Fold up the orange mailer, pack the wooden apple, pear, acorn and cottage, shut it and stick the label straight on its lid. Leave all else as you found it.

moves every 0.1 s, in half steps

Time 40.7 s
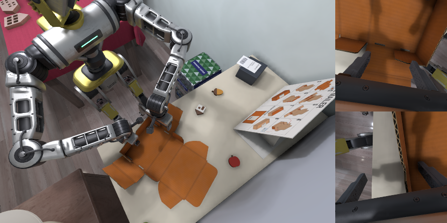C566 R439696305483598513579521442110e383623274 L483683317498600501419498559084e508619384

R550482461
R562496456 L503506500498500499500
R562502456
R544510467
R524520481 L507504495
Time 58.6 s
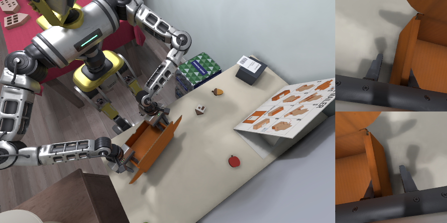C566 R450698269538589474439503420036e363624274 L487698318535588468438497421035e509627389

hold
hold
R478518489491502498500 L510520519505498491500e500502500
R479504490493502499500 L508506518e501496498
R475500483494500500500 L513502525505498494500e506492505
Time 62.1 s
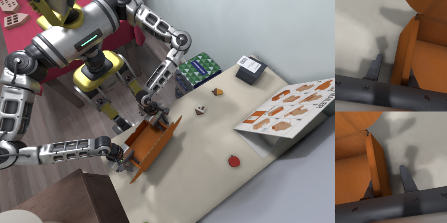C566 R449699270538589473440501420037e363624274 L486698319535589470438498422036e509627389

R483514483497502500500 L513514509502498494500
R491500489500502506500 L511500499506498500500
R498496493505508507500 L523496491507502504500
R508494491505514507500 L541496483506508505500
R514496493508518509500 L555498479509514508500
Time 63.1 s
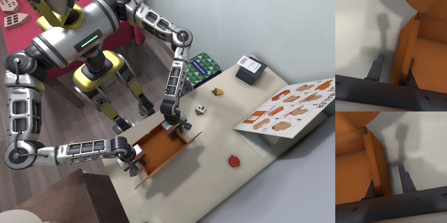C566 R457698270517596478420500439033e378625274 L505698307517596478420500440033e510622387

R517500499512520508500 L556502475512516508500
R513500498512516508513 L547502480510514506514
R508500497 L529502488507508504500
R510496501 L505498491
hold
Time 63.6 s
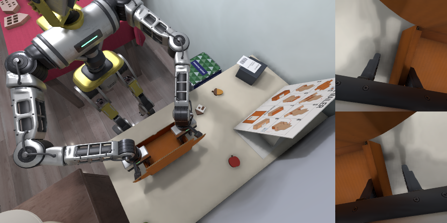C566 R460697270511598483415500447046e384625275 L512698303511598483415500447046e506623382

hold
L500500500
hold
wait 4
R499500502
hold
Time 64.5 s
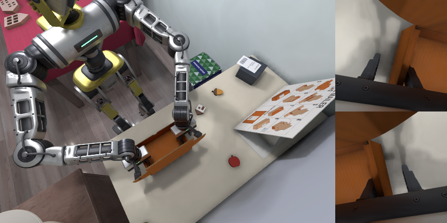C566 R460697271511598483415500447046e384625275 L512697303511598482415500447046e506622382

hold
hold
R496464505e494478492 L496464505503496503500
R494426513e489464488 L494426510506492505500
R491404529500502500500e489458488 L497398521508486507500
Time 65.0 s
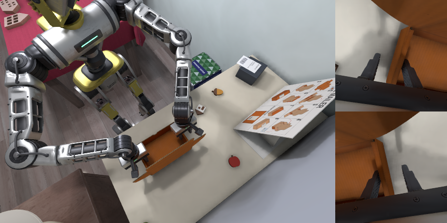C566 R459689272511598482415500447046e383621273 L512690304510598485417500444046e508618383

R489406546e492462491 L501400535512482510500
R490428573e500472494 L519426564514480512500
R488456590 L532460591515480510500
R492480564 L543486606513480509500
R499494523 L542496602511484509500e534492580
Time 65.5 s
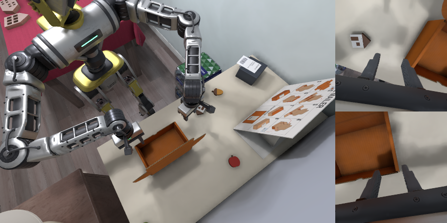C566 R457673289511598482415500447046e383615272 L517673323503600497428500430046e517610396

L527500563508490507500
L510500522
hold
L500502500
L500502500 B499500501
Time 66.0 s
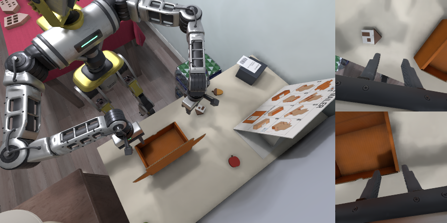C566 R457673289511598482415500447046e384615272 L521673332500600500431500427046e519609403

B496500511
B491500528
R500498503 L500500503 B485499545
R502498504 L502500504 B482499555
B482499556
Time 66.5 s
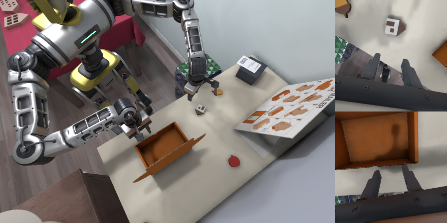C566 R466673302513598484423500436046e394615275 L523673353500600500442500418046e513609421

B485500547
B490500530
B498500514
R500502497 L500500497 B510500515
B524500530
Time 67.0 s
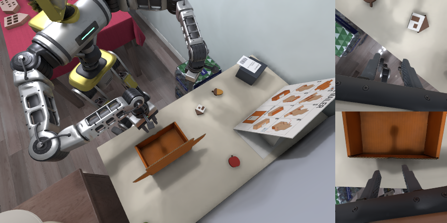C566 R474673310515598486430500428046e405615277 L526673367500600500451500413046e507609435

B536501547
B541502554
B538502551
B528501539
B513501519
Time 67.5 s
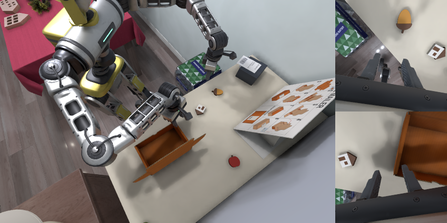C566 R505673317517598488443500418046e443616273 L547674382500600500466500406046e516609446

R496498499 L497498497 B506500496
B509500474
R498500496 B517499457
L501502496 B524499445
L500500497 B527499442
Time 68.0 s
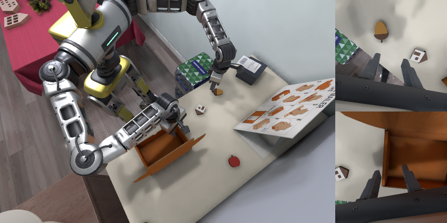C566 R501673302515598486433500426046e437615267 L552673360500600500454500411046e528609432

B525499448
B518499461
B509500480
L499498504
R500498503
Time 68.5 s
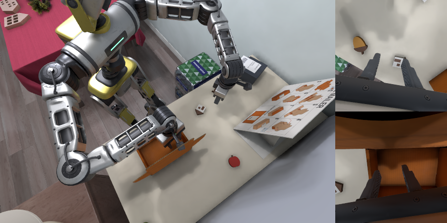C566 R499673292514598485426500433046e430615262 L554673345500600501446501416046e540609414

R502500501
hold
hold
hold
R482470524500500500523
R465438549
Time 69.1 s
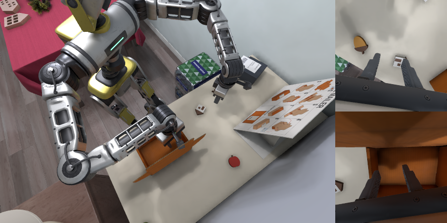C566 R497671294514598485426500433063e430615262 L554673345500600500446500416046e539609415

R455418564500494500500
R448414569502486501500
R441410560502480504500
R433412538502476504500
R429436481502474504500e432466478
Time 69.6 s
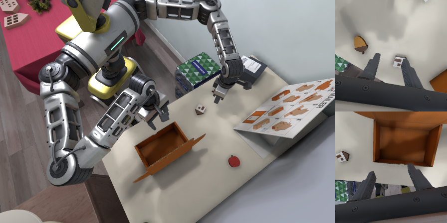C566 R485650308515598487434500425069e429605261 L554673345500600500446500416046e539609415

R429466426502472504500e377484471
R435486394502470504500e352500478
R442496387502470504500e356504495
R446500385502472504500e369502508
R445500384500472503500e384498519
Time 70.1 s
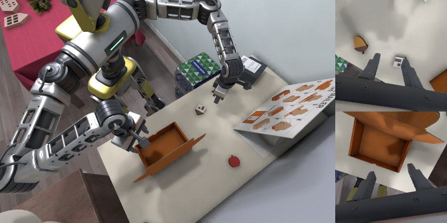C566 R466643283515599493458500409069e394604257 L554673345500600500446500416046e539609415

R445500384500472503500
R447502383500474503500
R456512383500478503500
R464524382499482502500
R483544385499490502500
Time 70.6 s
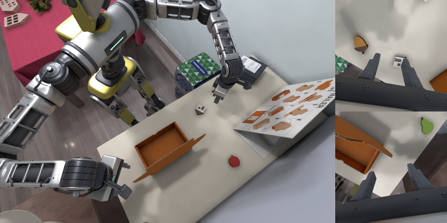C566 R454645255514599497477501403069e375604263 L554673345500600500446500416046e539609415

R500560389
R516574395
R524578399
R525582403
R526584406
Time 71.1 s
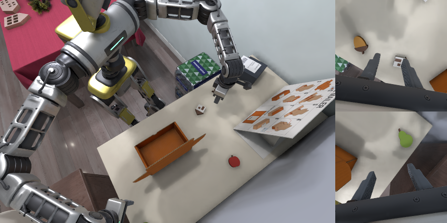C566 R456664223514599498480501402069e385608259 L554673345500600500446500416046e539609415

R526594417e578528486
R526596436
R519562463
R509524489
hold
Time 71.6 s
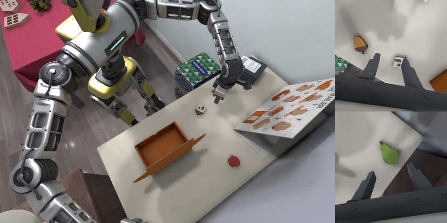C566 R460682209513599498480500402069e400615258 L554673345500600500446500416046e539609415

hold
hold
hold
R504500501
hold
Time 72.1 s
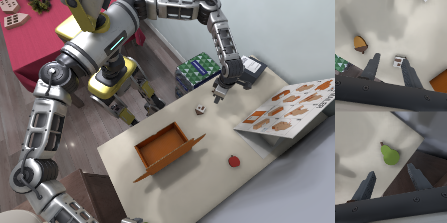C566 R461682209514599497480500402069e400615258 L554673345500600500446500416046e539609415

hold
hold
R511530499
R522564495500498500500
R524582494
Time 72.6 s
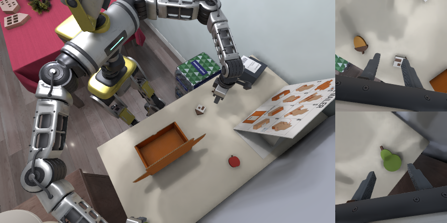C566 R464691208514599497481500402069e404618258 L554673345500600500446500416046e539609415

R518576494
R510550498
R503522500
hold
hold
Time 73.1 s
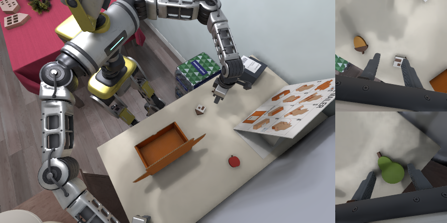C566 R465700208514599497481500402069e411623260 L554673345500600500446500416046e539609415

R500498500500500500468
hold
R500500500
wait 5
R498500499
hold
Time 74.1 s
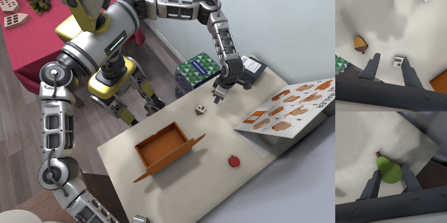C566 R465700208514599497481500402046e411623260 L554673345500600500446500416046e539609415

hold
hold
R490468515497506495500 L477500514
R480436530496512489500 L455500530
R470428548493516483500 L443498538
R469442563493520481500 L443500538
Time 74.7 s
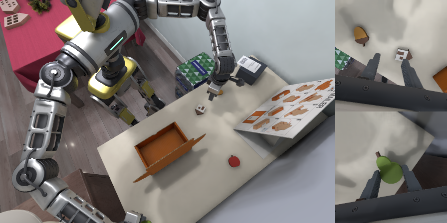C566 R461689213520598492473498404046e394617259 L546673350500600500446500416046e540609421

R467452575493522478500 L450500534
R461454585492526475500 L470500519
R457454595491528474500
R457454603491526474500
R459456599492522475500e413452555
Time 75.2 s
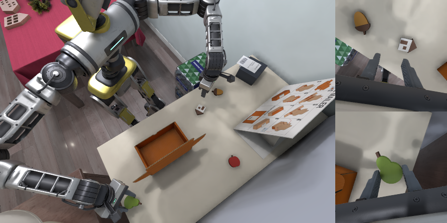C566 R452678234536591478453498412046e365603268 L540673355500600500446500416046e540609426

R474470564496514483500
R492490525
hold
R501502498
hold
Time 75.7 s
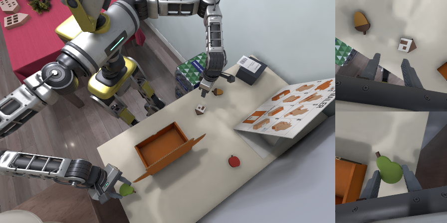C566 R448673245542586473446500416046e358599273 L540673355500600500446500416046e540609426

hold
R500500497
hold
hold
hold
B500500496
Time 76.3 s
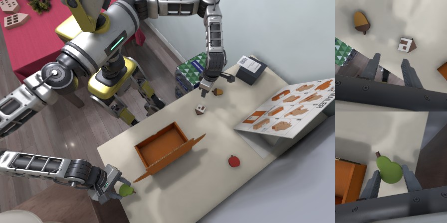C566 R447673245542586473446500416046e358599273 L540673355500600500446500416046e540609426

B500500485
B500500469
R497500497 B500500453
L498500499 B500500441
R497500500 B500500434
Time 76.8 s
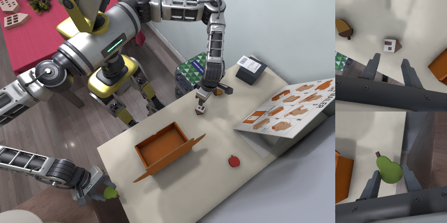C566 R429673243538586467435500424046e344599283 L535673340500600500435500424046e544609410

L498500499 B500500431
B500500433
B500500438
R500500500 B500500448
B500500461
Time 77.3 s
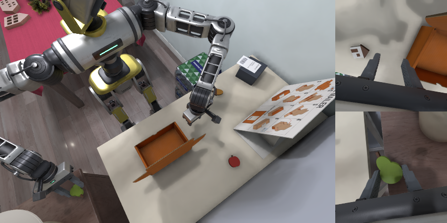C566 R395673246530586459419500441046e322599305 L521673315500600500419501441046e547609381

L502500501 B500500478
R503500500
L503500503
hold
hold
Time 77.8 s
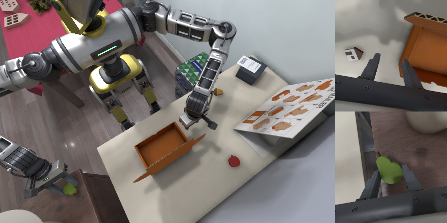C566 R390673247528586458417500445046e319599309 L518673312500600500417500444046e547609377

hold
R537500516503498503500 L531474522
R576500531506494505500 L566448543
R601498542505492507500 L588432557
R610498544506492505500 L587432559
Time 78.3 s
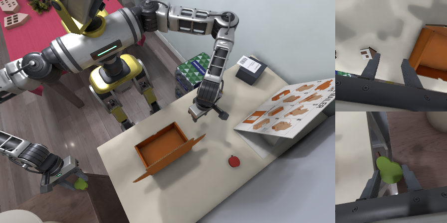C566 R403673253527588462419499442046e325604301 L530664319500600500417500444046e551605388

R613500547508492507500 L555454537
R613500547509492508500 L519484511
R614500545509492508500e602544421
R614498545508492507500e614534429
R614498548508490507500e623530440
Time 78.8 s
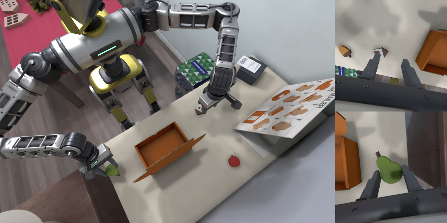C566 R434673265523593470423499436046e349616279 L537658324500600500417500445046e552603395

R614500548509490508500e631530452
R614500548509490508500e632520463 L500500500
R614498548509490508500
R614498548508490507500
R614500548509490505500
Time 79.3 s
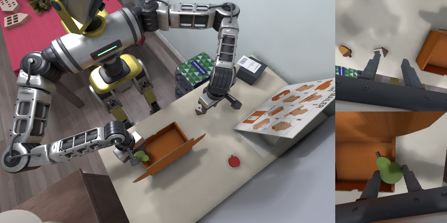C566 R461673277518596479429498430046e385621271 L537658324500600500417500445046e552603394

R614500548509492505500
R614502548508492507500
R610518544508492507500e617502535
R597544541506492505500
R566578528505492504500
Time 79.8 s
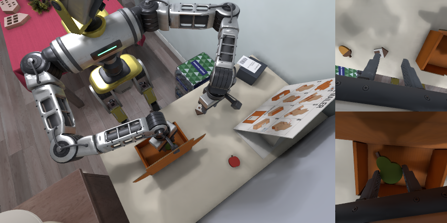C566 R494677290512599488435499424046e417624279 L537658324500600500417500444046e552603394

R535602514506494502500
R512598505504496501500
R503578500
R500546500
R500518500
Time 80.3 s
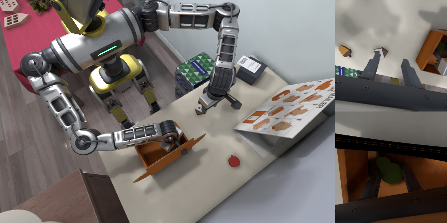C566 R498698292511599491437500422046e422634286 L537658324500600500417500445046e552603394

hold
R498502499
hold
hold
R500500500500500500514 L514512530497486497521
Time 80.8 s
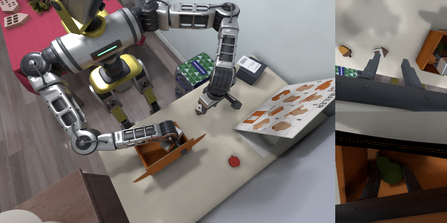C566 R498699292511599491437500422046e422634286 L537658324500600500417500444046e552603394

R500492500 L527524563497472495500
R500458500498502499500e500476487 L539532586495464493500e502504596
R498420499497504497500e495458478 L541534593495460493500e495502607
R484396491494506495500 L543536598492458493500
R464392480491510492500 L543538600494458492500
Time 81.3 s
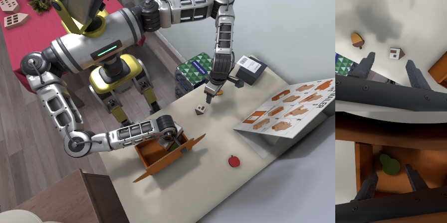C566 R497684292513598489435500424060e420627281 L547666346507600496439501421067e551605419

R436412464489512491500 L544538599495458493500
R413438451488514490500 L543540595495462493500
R399458442486514488500 L540556582497472495500
R393468440486514488500e377478471 L535566567498482496500
R392474439488514490500 L523544538498490499500
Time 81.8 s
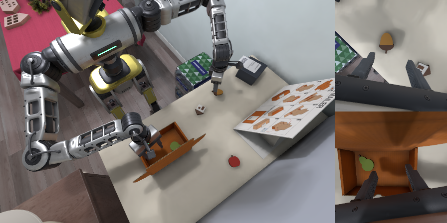C566 R474667279521594475426499432060e394620271 L558680369513599495466500406067e543606441

R390476437488514490500 L507514514
R390476437488514490500
R392474439488514490500 L498500499
R393472440488512490500
R401476444489510491500
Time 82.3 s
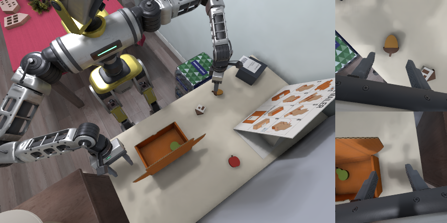C566 R445660262527588461418500442060e358615275 L559682371513599495467500406067e543606442

R436486464
R476494488497504500500
hold
hold
hold
hold
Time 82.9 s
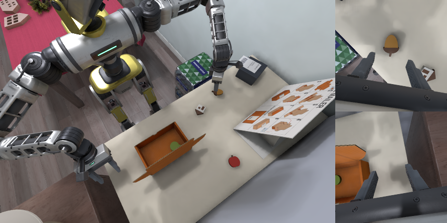C566 R437658258528586458417500445060e350613279 L559682371513599495467500406067e543606442

R503502500
L501500498
hold
hold
hold
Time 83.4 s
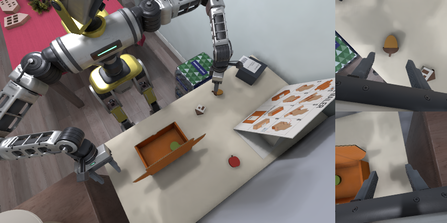C566 R437658258527586458416500445060e350613279 L559682371513599495467500406067e543606442

L507532498
L515564495
L518580494
L515574497
L508550499
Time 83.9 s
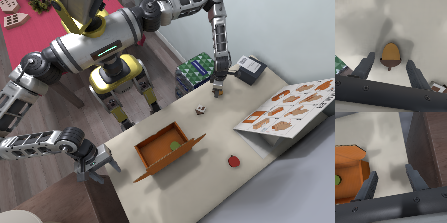C566 R437658258527586458416500445060e350613279 L562698370513599495467500406067e546609435

L503520500
L501504498
hold
hold
L500500500500500500468
hold
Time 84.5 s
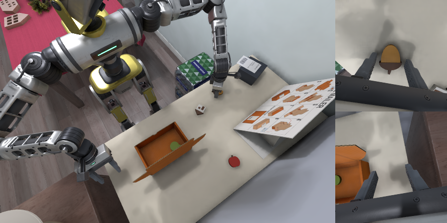C566 R437658258527586458416500445060e350613279 L562700369513599495467500406046e546610434

hold
hold
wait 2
L482466487
L462436467
L440438441500506500500
